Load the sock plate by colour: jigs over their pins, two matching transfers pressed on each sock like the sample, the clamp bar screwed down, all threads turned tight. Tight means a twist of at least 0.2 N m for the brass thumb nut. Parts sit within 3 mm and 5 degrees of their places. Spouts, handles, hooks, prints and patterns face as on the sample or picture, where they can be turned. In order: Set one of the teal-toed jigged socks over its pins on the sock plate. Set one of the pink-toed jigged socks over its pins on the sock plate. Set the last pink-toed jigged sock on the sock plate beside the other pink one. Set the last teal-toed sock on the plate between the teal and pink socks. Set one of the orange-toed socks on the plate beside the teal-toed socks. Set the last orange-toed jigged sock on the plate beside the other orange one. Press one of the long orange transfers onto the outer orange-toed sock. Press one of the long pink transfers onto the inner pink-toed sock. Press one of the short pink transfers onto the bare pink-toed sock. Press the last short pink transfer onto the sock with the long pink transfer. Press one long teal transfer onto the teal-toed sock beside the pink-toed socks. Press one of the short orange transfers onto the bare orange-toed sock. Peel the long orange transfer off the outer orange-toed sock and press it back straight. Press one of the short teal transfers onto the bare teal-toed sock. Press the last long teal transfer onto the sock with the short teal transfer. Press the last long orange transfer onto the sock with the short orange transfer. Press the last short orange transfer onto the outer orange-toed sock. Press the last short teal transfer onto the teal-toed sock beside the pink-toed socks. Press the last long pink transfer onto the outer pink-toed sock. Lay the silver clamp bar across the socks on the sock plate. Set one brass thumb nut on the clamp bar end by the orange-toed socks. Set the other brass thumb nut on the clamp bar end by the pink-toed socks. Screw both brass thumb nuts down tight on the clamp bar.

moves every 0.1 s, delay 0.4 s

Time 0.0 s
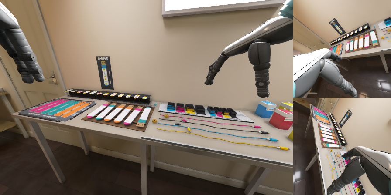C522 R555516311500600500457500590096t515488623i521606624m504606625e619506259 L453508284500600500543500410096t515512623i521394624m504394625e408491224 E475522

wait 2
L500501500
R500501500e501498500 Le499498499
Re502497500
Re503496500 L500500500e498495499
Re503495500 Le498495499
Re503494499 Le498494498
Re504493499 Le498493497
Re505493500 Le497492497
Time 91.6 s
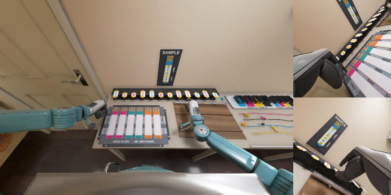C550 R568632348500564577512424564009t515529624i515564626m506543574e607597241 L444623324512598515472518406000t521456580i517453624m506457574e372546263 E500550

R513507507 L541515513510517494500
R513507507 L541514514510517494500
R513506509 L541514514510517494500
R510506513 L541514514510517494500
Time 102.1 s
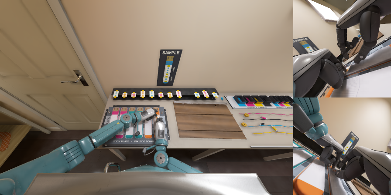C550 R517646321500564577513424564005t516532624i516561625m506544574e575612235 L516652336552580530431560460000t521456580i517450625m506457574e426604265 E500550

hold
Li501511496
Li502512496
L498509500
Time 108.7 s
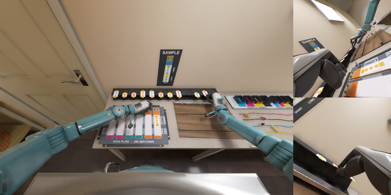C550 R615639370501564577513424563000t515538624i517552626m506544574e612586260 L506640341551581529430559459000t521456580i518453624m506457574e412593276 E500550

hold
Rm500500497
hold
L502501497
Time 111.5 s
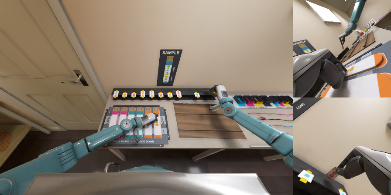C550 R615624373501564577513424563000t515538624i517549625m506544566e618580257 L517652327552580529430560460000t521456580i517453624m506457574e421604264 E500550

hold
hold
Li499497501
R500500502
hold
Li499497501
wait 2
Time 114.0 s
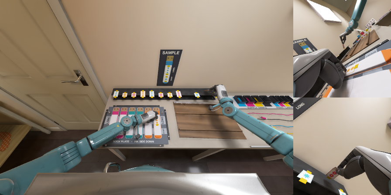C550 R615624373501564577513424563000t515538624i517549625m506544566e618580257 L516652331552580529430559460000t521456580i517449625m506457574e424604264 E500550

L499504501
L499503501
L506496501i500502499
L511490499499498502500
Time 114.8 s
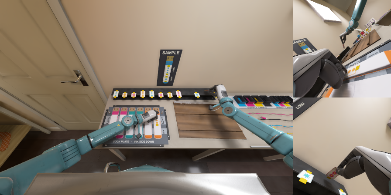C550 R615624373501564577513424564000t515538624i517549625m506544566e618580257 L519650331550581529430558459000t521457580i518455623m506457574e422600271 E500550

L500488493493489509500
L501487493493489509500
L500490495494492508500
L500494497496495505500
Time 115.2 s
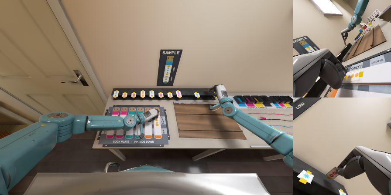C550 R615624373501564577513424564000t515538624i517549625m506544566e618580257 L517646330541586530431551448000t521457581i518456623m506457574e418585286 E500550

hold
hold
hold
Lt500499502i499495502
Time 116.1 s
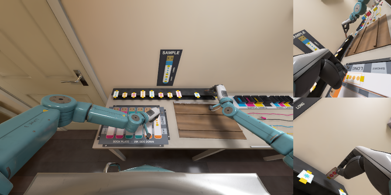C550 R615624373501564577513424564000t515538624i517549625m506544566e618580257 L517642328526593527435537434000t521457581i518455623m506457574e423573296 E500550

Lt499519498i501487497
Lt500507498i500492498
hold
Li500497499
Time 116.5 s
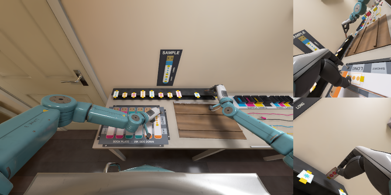C550 R615624373501564577513424564000t515538624i517549625m506544566e618580257 L517642328526593527435537434043t516491625i514410628m506457574e423573296 E500550

Lt500501500
hold
L501500499500499500500t500490501i500506501
L501501499498496501500t500489501i500511501
L501502498497492501500t500488501i500511501
L501502498495488502500t500491498i500512495
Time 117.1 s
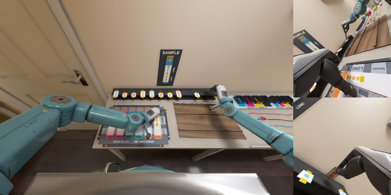C550 R615624373501564577513424564000t515538624i517549625m506544566e618580257 L517642328526593526435537434071t515512623i515395624m506457574e423573296 E500550

L501503496494485503500t500490493i500513488
L502503496493483503500t500487484i501514483e517505501
L501504496493483503500t500489484i501510487e518505500
L501504496493483503500t501491489i501503494e518506499
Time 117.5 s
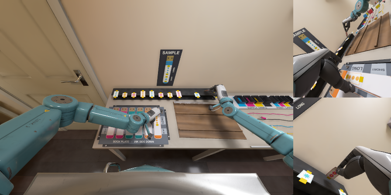C550 R615624373501564577513424564000t515538624i517549625m506544566e618580257 L517642328524594526438535430056t515501624i515405625m506457574e424574296 E500550

L501504496493483503500i500503498e519507498
L501504497494483503500i500503500
L501504497494483503500i500502499
L501504496493483503500t500495499i501505499m500500498
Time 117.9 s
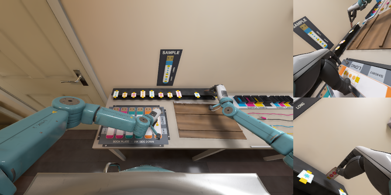C550 R615624373501564577513424564000t515538624i517549625m506544566e618580257 L517644326515597521455526414032t516486611i516423609m506457574e430576296 E500550

L501504496493484503500t500499500i500501500m501500500
L501504497494486503500t500496499i501504499m500500499
L501504498496489502500t500501500i500499501m500500501
L501505499498493501500
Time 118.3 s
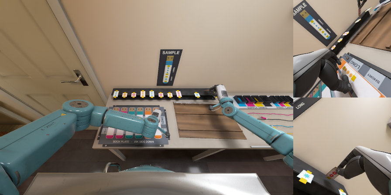C550 R615624373501564577513424564000t515538624i517550625m506544566e618580257 L517645324507599514477515404025t517481607i516426608m506457574e438579295 E500550

L500506500499497501500
L500507500e503500500
L500506500e502499500
L500506500
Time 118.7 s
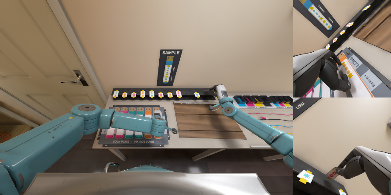C550 R615624373501564577513424564000t515538624i517550625m506544566e618580257 L517647322501600506499506400021t516479606i517428607m506457574e445582292 E500550

L500506500
L500505500
L500503500
hold
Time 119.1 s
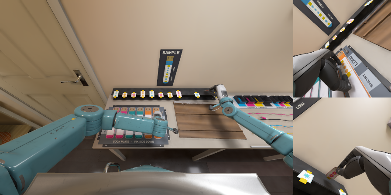C550 R615624373501564577513424564000t515538624i517550625m506544566e618580257 L517650322500600505500505400023t516480606i517427608m506457574e447583292 E500550

hold
hold
hold
L501501501
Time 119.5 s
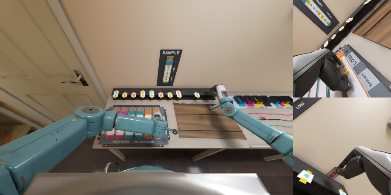C550 R615624373501564577513424564000t515538624i517550625m506544566e617580257 L517652322500600505500505400023t516480606i517427608m506457574e447583292 E500550

L501503500
L501504500
L500505500
L500505500
L500504500
L500503500
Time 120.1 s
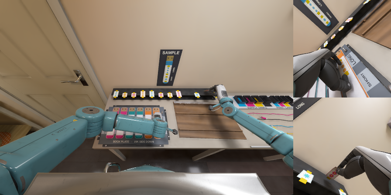C550 R615624373501564577513424564000t515538624i517550625m506544566e617580257 L517653322500600505500505400023t516480606i517427608m506457574e447584291 E500550

L500503500
hold
L500503500
hold
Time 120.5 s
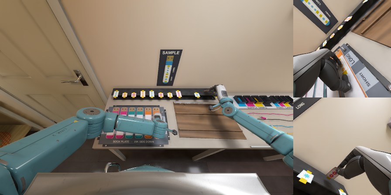C550 R615624373501564577513424564000t515538624i517550625m506544566e617580257 L517655322500600505500505400023t516480606i517427608m506457574e448585291 E500550

L500500500
Li500499500
Lt501500501
hold
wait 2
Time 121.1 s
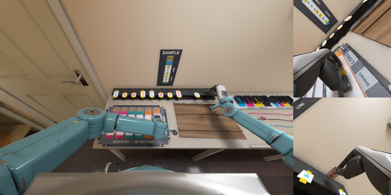C550 R615624373501564577513424564000t515538624i517550625m506544566e618580257 L518655322500600505500505400023t516480606i517427608m506457574e448585290 E500550

hold
L499501501
L500501502
L500501503
L500502504
L500502505
L500502505
L500502505
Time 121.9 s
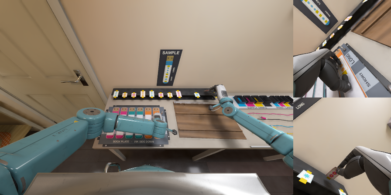C550 R615624373501564577513424564000t515538624i517550625m506544566e618580257 L518655323500600505500505400023t517480606i517426608m506457574e448585291 E500550

L500502505
L499502504
L499502505
L499502506
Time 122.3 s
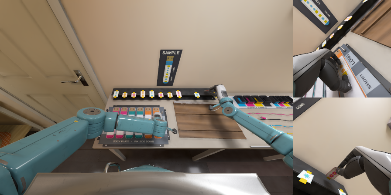C550 R615624373501564577513424563000t515538624i517550625m506544566e618580257 L518655324500600505500505400024t516480607i517426608m506457574e448584291 E500550

hold
L499502506t501498499
L499503507t501497499
hold
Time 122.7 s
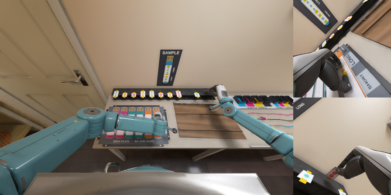C550 R615624373501564577513424563000t515538624i517550625m506544566e618580257 L518655325500600504500504400025t516481607i517426608m506457574e448584291 E500550

L500501501500500500500t501496499
Lt501495499
hold
L499501502t501495499
hold
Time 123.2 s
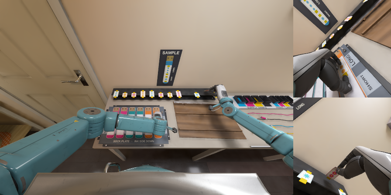C550 R615624373501564577513424563000t515538624i517550625m506544566e618580257 L518655325500600504500504400026t517482607i517426608m506457574e449584291 E500550

hold
L499501502501499500500t501495499
L499502503
Lt501494499
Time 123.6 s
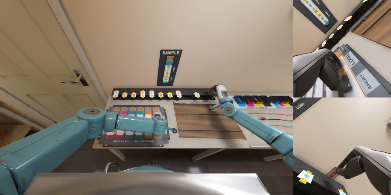C550 R615624373501564577513424563000t515538624i517550625m506544566e618580257 L518655324500600504499504400025t517481606i517426608m506457574e448585291 E500550

L499502504501500500500
L499502505
Lt501494499
L499502506502499501500
L499502507
L498502508
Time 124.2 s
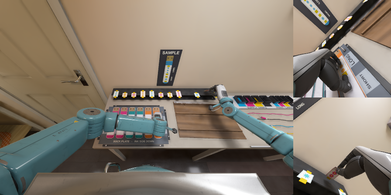C550 R615624373501564577513424563000t515538624i517550625m506544566e618580257 L518655324501600504500504400024t517480606i517426608m506457574e448585291 E500550

hold
L498503509502500500500
Lt502492498
L498503509
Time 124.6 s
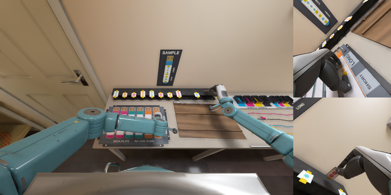C550 R615624373501564577513424563000t515538624i517550625m506544566e618580258 L518655325500600505500505400025t516481606i517426608m506457574e449585291 E500550

Lt502491498
hold
Lt503490498
hold
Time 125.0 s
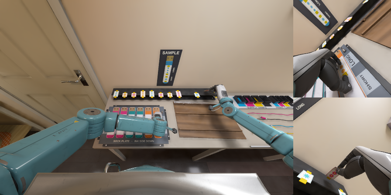C550 R615624373501564577513424563000t515538624i517550625m506544566e618580258 L518655325500600506499506400026t517482606i517426608m506457574e448585291 E500550

hold
hold
Lt503490498
hold
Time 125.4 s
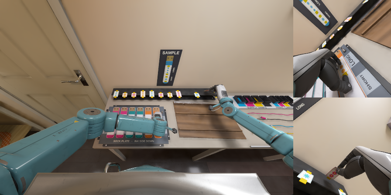C550 R615624373501564577513424563000t515538624i517550625m506544566e618580258 L518655325500600505499505400026t517482606i517426608m506457574e448585291 E500550

hold
hold
L498503510
Lt504490499
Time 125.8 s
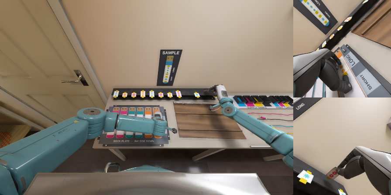C550 R615624373501564577513424563000t515538624i517550625m506544566e618580258 L518655325500600505499505400026t517482606i517426608m506457574e448585291 E500550

L498503511
hold
L498503511503498500500
L499504512
L499504512
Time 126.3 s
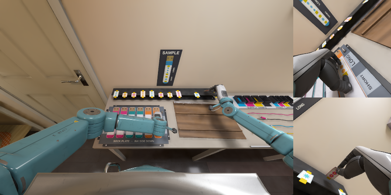C550 R615624373501564577513424563000t515538624i517550625m506544566e618580258 L518655325500600505499505400026t518482607i517426608m506457574e448585291 E500550

L498504513502499501500
L498504513
L498504513t504487499
L498504514
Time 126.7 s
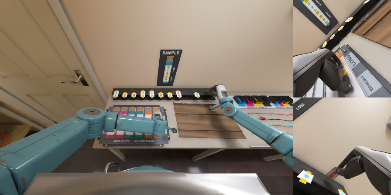C550 R615624373501564577513424563000t515538624i517550625m506544566e618580258 L518655326501600506499506400028t518484607i517426608m506457574e448585291 E500550

hold
L498505513
hold
hold
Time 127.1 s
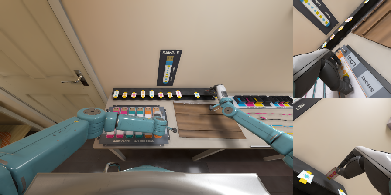C550 R615624373501564577513424563000t515538624i517550625m506544566e618580258 L518654326500600506499506400029t518485607i517426608m506457574e449585292 E500550

hold
hold
Lt505485499
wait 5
Lt506484498
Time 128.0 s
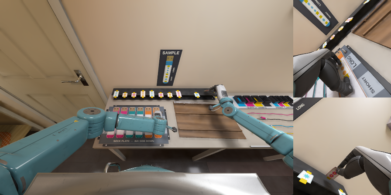C550 R615624373501564577513424563000t515538624i517550625m506544566e618580258 L518654327500600506499506400031t518487608i517426608m506457574e449584292 E500550

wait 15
L498505511
L498505510
L498504510
L499504509
L499503508
hold
L499503507
hold
L499503508502499500500
hold
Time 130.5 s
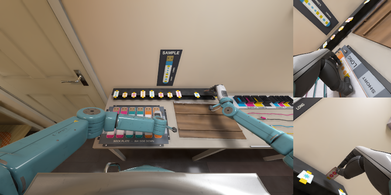C550 R615624373501564577513424563000t515538624i517550625m506544566e618580258 L518654326500600507499507400030t519487608i517426608m506457574e448584291 E500550

hold
hold
hold
hold
Lt504485498
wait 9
Lt503484498
hold
hold
hold
hold
hold
hold
hold
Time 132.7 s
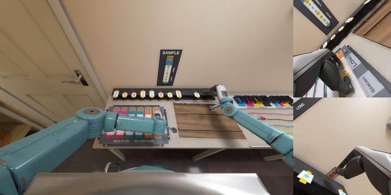C550 R615624373501564577513424563000t515538624i517550625m506544566e618580258 L518654326500600507499507400030t519486608i517426608m506457574e448585291 E500550

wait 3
L499502508
hold
L498501508
hold
L498500508
L498500508
L498499508
L497499508
hold
L498499508
Lt501485496
hold
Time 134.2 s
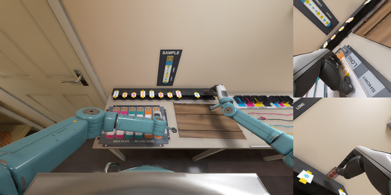C550 R615624373501564577513424563000t515538624i517550625m506544566e618580257 L518654326500600507499507400029t520486609i517426608m506457574e448585291 E500550

hold
Lt500485496
hold
Lt500485495
Lt500485495
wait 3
Lt500486495
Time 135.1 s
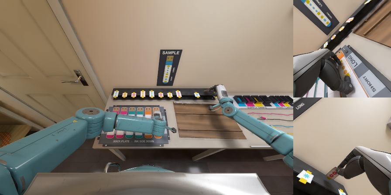C550 R615624373501564577513424563000t515538624i517550625m506544566e618580257 L517654326500600507499507400029t520485609i517426608m506457574e447585291 E500550

hold
Lt499486495
hold
Lt499487495
L498499511500499500500t500487494
L498499511499499500500
L498499512498499500500
L498499513497499501500t499488494
L498499513496499501500
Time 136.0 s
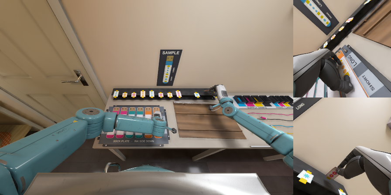C550 R615624373501564577513424563000t515538624i517550625m506544566e618580258 L517654326500600507499507400027t520483608i517426608m506457574e447585291 E500550

L498498513496499500500
L498499513497499500500t499488493
L498499513497498500500
L498499513496498500500t498488492
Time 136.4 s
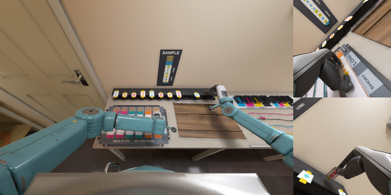C550 R615624373501564577513424563000t515538624i517550625m506544566e618580258 L517654325500600502499502400026t520482608i517426608m506457574e447584292 E500550

L497499514496499500500
L497500514497499501500i499501500
Lt497489491e502494504
hold
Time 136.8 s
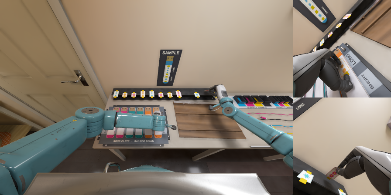C550 R615624373501564577513424563000t515538624i517550625m506544566e618580258 L518655325500600495499495400025t520481608i517426607m506457574e447584292 E500550

hold
Lt497489490i500500501
hold
Lt497490490
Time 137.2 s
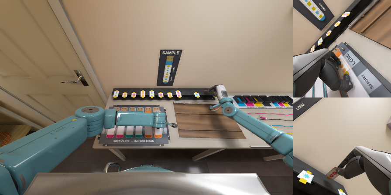C550 R615624373501564577513424563000t515538624i517550625m506544566e618580258 L518655325500600491499491400024t520481608i517426607m506457574e448583293 E500550

L496500514i499500502
L496500513t497491491
L497501512
L497502511t497492492
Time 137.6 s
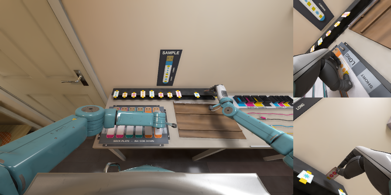C550 R615624373501564577513424563000t515538624i517550625m506544566e618580258 L518655325500600491499491400023t520480607i517427607m506457574e448583293 E500550

L497502509
L497502508501499500500i500501501
L497503507t498495495
L497502507t498496496
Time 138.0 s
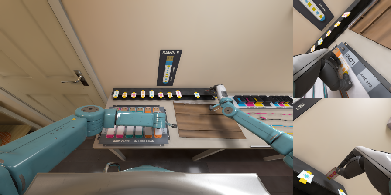C550 R615624373501564577513424563000t515538624i517550625m506544566e618580258 L518654324500600491499491400022t520478606i516426608m506457574e448583293 E500550

L498501506t498497497
L498499505t498498498
L498496506t498499499
L497494508t498501502i501505499
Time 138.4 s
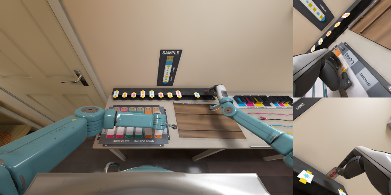C550 R615624373501564577513424563000t515538624i517550625m506544566e618580258 L518654323501600492499492400019t519476603i516427608m506457574e447583292 E500550

L497496512501500501500t499498502i501506497m500500499
L497499516502499501500t499497502m500500497
L496501521503499501500t499497501i500501499
L495504526504499501500
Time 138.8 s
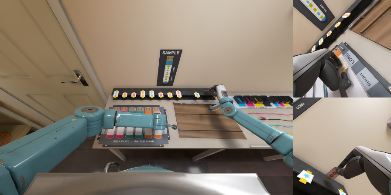C550 R615624373501564577513424563000t515538624i517550625m506544566e618580257 L518653323501600492499492400018t518475603i516427609m506457574e447583292 E500550

L498504519503500500500t500497499i500502500m500500498
L498502513t500501500i500499501m500500501
L499502508502499500500t500501501m500500503
L500502505m500500504
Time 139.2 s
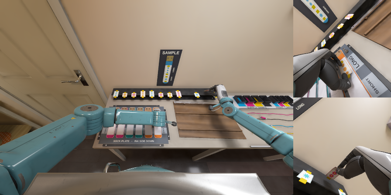C550 R615624373501564577513424563000t515538624i517550625m506544566e618580257 L517652329500600494500494400015t517475606i517433606m506456572e447582293 E500550

L500502502
hold
hold
L500500500
